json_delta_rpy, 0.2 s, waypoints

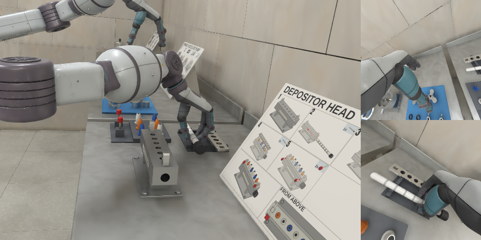R 823 -501 35, 0 0 -100, 93 -36 0, 15, tips 22 38 152, 33 73 154, 9 74 153. L 820 -127 298, 0 0 -100, -100 0 0, 119, tips 21 13 152, 30 -130 154, 6 -130 154. Camera 207 -1337 399, 53 80 -29, 84 -53 9

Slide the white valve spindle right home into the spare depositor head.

{"right": {"position": {"x": -0.4, "y": 0.0, "z": 0.6}, "grip": 0.00, "thumb": {"thumb_x": 2.0, "thumb_y": 24.0, "thumb_z": -8.0}, "index": {"index_x": -2.0, "index_y": -16.0, "index_z": -5.0}, "middle": {"middle_x": -1.0, "middle_y": -12.0, "middle_z": -5.0}}, "left": {"position": {"x": -0.3, "y": 0.1, "z": 0.2}}}
